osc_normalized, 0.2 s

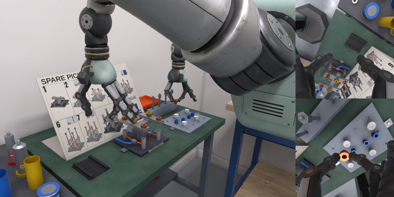R 513 -234 112, 1 0 -100, -60 -80 0, 16, tips 0 -19 145, 23 88 140, 0 15 146, -23 86 142. L 423 271 223, 1 1 -100, 90 44 1, 50, tips 0 35 145, 23 -99 133, 0 -33 147, -23 -96 135. Base. Camera -47 613 463, 62 -71 -33, -75 -66 2

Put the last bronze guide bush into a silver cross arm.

[0.041, 0.274, 0.105, 0.011, 0.006, 0.220, 0.98, 0.000, 0.000, 0.000, 0.000, -0.027, 0.014, 0.000, 0.000, 0.000, 0.000, 0.000, 0.000, 0.000, 0.003, -0.001, 0.000, 0.000, 0.000, 0.20, 0.000, 0.000, 0.000, 0.000, 0.000, 0.000, 0.000, 0.000, 0.000, 0.000, 0.000, 0.000, 0.000, 0.000, 0.000]
